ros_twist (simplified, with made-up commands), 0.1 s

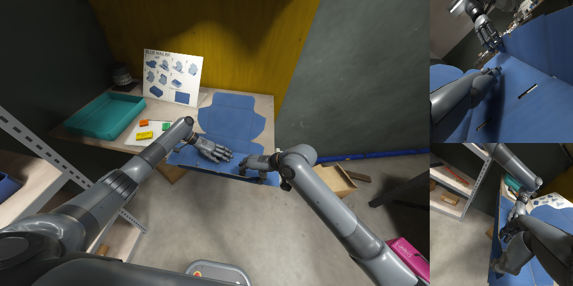R 465 -86 899, 2 7 -100, 39 92 7, 47, tips 17 15 123, 26 78 125, 6 78 125, -15 78 121. L 583 93 815, -1 -24 -97, 11 96 -24, 28, tips 58 -103 74, 33 -142 96, 6 -154 100, -22 -143 97. Base. Head 8 48. Camera 124 11 1457, 67 9 -74, 14 -99 0

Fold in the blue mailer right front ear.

right_twist: {linear: {x: 0.047, y: 0.022, z: 0.016}, angular: {x: -0.01, y: -0.02, z: 0.71}}
right_gripper: {position: 0.046}
right_thumb: {thumb_x: 0.000, thumb_y: 0.000, thumb_z: 0.000}
right_index: {index_x: 0.000, index_y: 0.000, index_z: 0.000}
right_middle: {middle_x: 0.000, middle_y: 0.000, middle_z: 0.000}
right_ring: {ring_x: 0.000, ring_y: 0.000, ring_z: 0.000}
left_twist: {linear: {x: 0.000, y: 0.000, z: 0.000}, angular: {x: 0.00, y: 0.00, z: 0.00}}
left_gripper: {position: 0.014}
left_thumb: {thumb_x: 0.000, thumb_y: 0.000, thumb_z: 0.000}
left_index: {index_x: 0.000, index_y: 0.000, index_z: 0.000}
left_middle: {middle_x: 0.000, middle_y: 0.000, middle_z: 0.000}
left_ring: {ring_x: 0.000, ring_y: 0.000, ring_z: 0.000}
cmd_vel: {linear: {x: 0.000, y: 0.000}, angular: {z: 0.00}}
head: {pan: 0.00, tilt: 0.00}
